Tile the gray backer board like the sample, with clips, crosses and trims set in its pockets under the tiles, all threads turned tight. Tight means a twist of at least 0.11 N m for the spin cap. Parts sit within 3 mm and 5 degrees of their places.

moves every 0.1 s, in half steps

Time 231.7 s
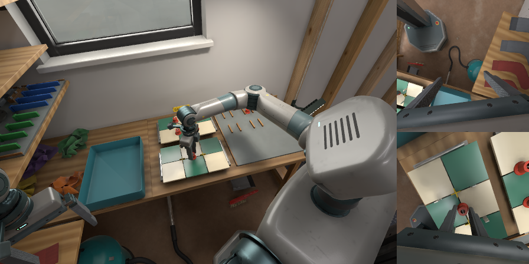C545 R481690397500600500522500598035e559627431 L407629284500600500424500435128e435562203

R504498499500356500500
R502498500500354500500
R502498500500354500500
R502498500500378500500e498486500
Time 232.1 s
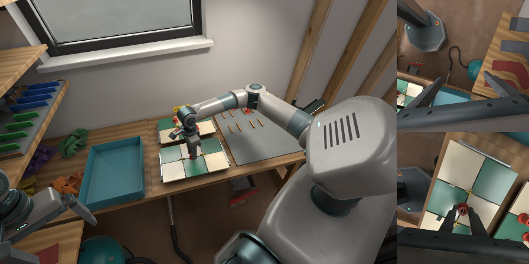C545 R481690397500600500445500583035e559626431 L407629284500600500424500435128e435562203

R502498500500422500500
hold
hold
R502498501500498500488
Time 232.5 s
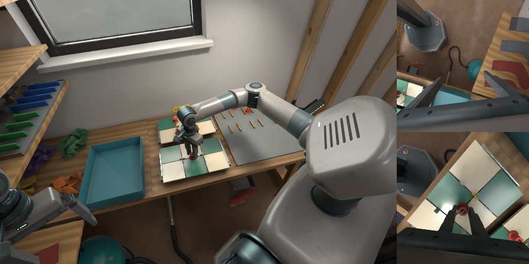C545 R481690397500600500426500568035e559624431 L407629284500600500424500435128e435562203

hold
hold
hold
R502498500500524500500
R502498500500566500500
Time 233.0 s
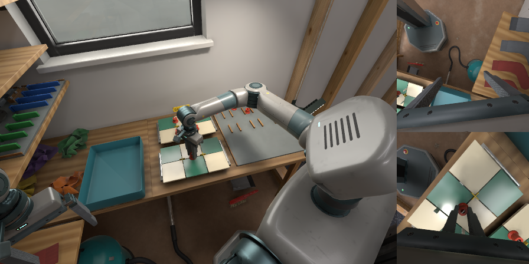C545 R481690397500600500428500569026e559624431 L407629284500600500424500435128e435562203

R502498500500608500500
R502498500500632502500
R504498499500642502500
R504498499500644502500
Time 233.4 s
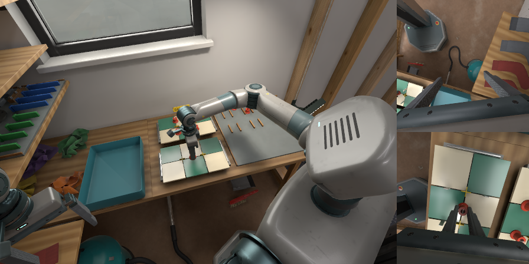C545 R481691397500600500484500599026e559626431 L407629284500600500424500435128e435561203

R502498500500644500500
R502498500500644500500
R502498500500644500500
R502498500500646500500
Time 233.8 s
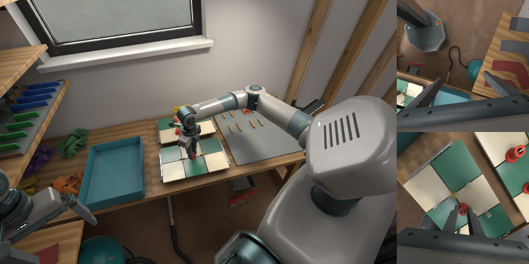C545 R481691397500600500559500580026e559628431 L407629284500600500424500435128e435562203

R502498500500646502500
R502498500500646500500
R502498500500644500500e500510498
R502498500500644500500
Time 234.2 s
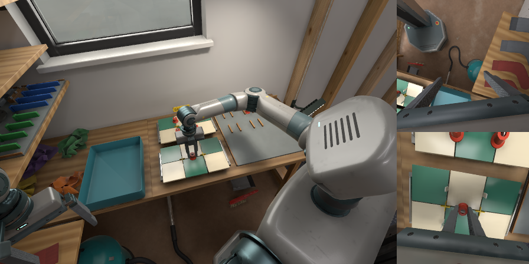C545 R481691397500600500599500513027e559630430 L408629284500600500424500435128e435561203

R502498500500646500500
R502498500500646500500
R502498500500622500496
R502498500500580500500
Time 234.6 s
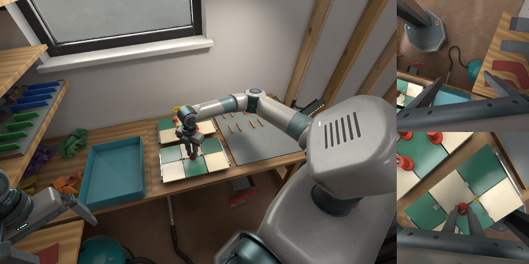C545 R481691397500600500580500440027e559632430 L408629284500600500424500435128e435561203

hold
hold
hold
hold
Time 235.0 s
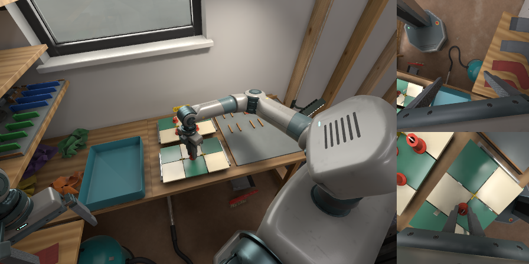C545 R481691397500600500569500428026e559632430 L408629284500600500424500435128e435561203

hold
hold
R502498500500502500510
hold
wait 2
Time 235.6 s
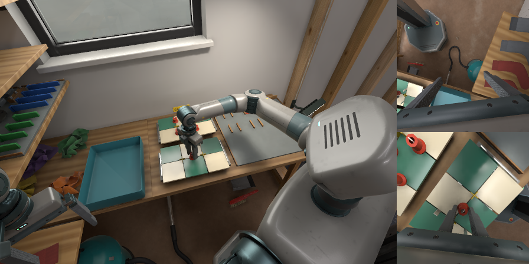C545 R481691397500600500568500427036e559632430 L407629284500600500424500435128e435561203

R502484500
R502458500
R508424506500496502500
R521398520500490502500e516432515
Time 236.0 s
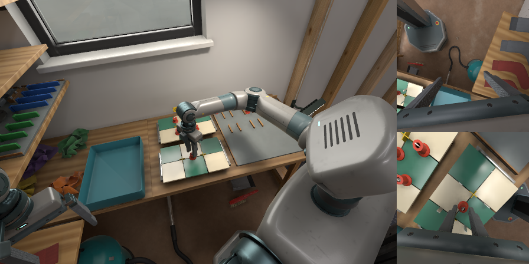C545 R481686397500600500568500427036e559629430 L407629284500600500424500435128e435561203

R543402541500478500500e538414524
R565430567500468500500e571430533
R584466587500458500500e595460535
R593492597500452500500e609488534
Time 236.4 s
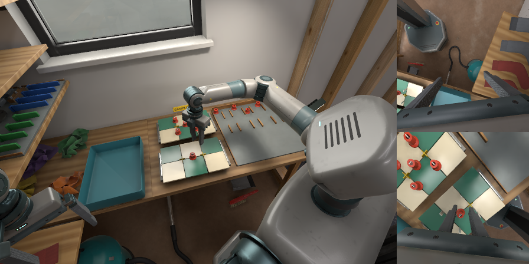C545 R491673408500600500581500441036e568618435 L408629284500600500424500435128e435561203

R596502603500450500500
R596504601500450500500
R598504600500450500500
R598506600502450500500
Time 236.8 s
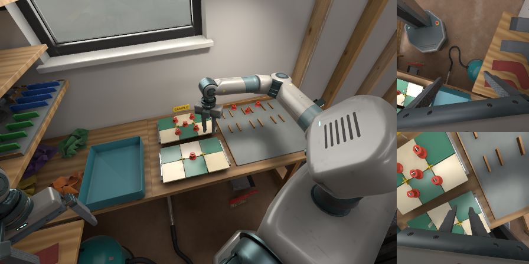C545 R506674425499600500594501466036e587618439 L407629284500600500424500435128e435562203

R598506602502450500500
R596506603501448498500
R596506603500448498500
R596506601500448500500
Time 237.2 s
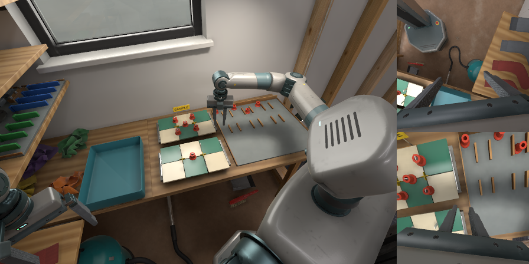C545 R521675441500600500600500494036e603619441 L408629284500600500424500435128e435562203

R596506601500450500500
R596504601502450500500
R596504601502450500500
R596504601502450500500
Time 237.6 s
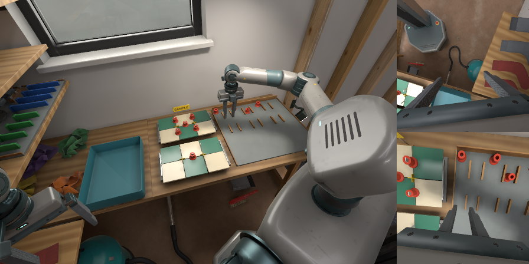C545 R536676458500600500598500521036e617620440 L408629284500600500424500435128e435562203

R596506601500450500500e561492490
R596506601500450500500
R596506601502448500500
R596504601502448500500
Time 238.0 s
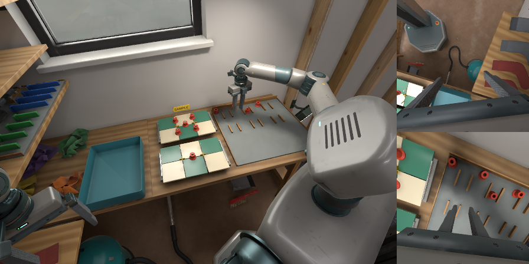C545 R551677474500600499588500548036e627619438 L408629284500600500424500435128e435562203

R596504601502448500500
R596506601502450500500
R590518594502452500500
R579542582502458500500
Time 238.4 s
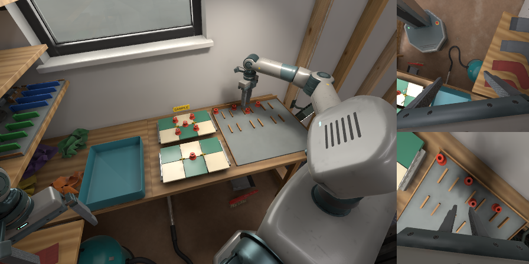C545 R566679490500600499572500570036e631619437 L408629284500600500424500435128e435562203

R559558560502470500500
R534562533502482500500
R516550515
R505528503
